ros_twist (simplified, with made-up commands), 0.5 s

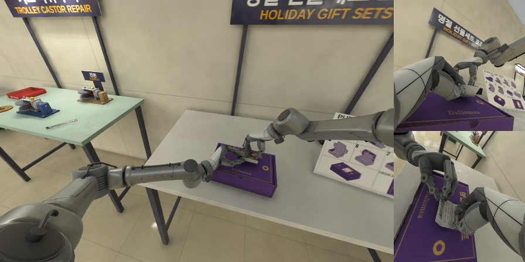R 718 6 904, -7 -6 -100, 32 94 -8, 16, tips 16 34 134, 25 66 135, 6 67 135, -11 67 132. L 658 46 926, 41 -87 -28, -76 -16 -64, 0, tips 17 -43 134, 25 -57 135, 7 -55 135, -11 -55 131. Base. Head 23 34. Camera 138 36 1402, 76 32 -57, 39 -92 0

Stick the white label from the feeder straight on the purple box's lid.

right_twist: {linear: {x: -0.001, y: 0.002, z: -0.025}, angular: {x: 0.00, y: 0.00, z: 0.00}}
right_gripper: {position: 0.018}
right_thumb: {thumb_x: 0.000, thumb_y: 0.000, thumb_z: 0.000}
right_index: {index_x: 0.002, index_y: 0.002, index_z: 0.001}
right_middle: {middle_x: 0.002, middle_y: 0.004, middle_z: 0.000}
right_ring: {ring_x: 0.000, ring_y: 0.000, ring_z: 0.000}
left_twist: {linear: {x: -0.001, y: -0.001, z: 0.001}, angular: {x: 0.00, y: 0.00, z: 0.00}}
left_gripper: {position: 0.000}
left_thumb: {thumb_x: 0.000, thumb_y: 0.000, thumb_z: 0.000}
left_index: {index_x: 0.000, index_y: 0.000, index_z: 0.000}
left_middle: {middle_x: 0.000, middle_y: 0.000, middle_z: 0.000}
left_ring: {ring_x: 0.000, ring_y: 0.000, ring_z: 0.000}
cmd_vel: {linear: {x: 0.000, y: 0.000}, angular: {z: 0.000}}
head: {pan: 0.00, tilt: 0.00}
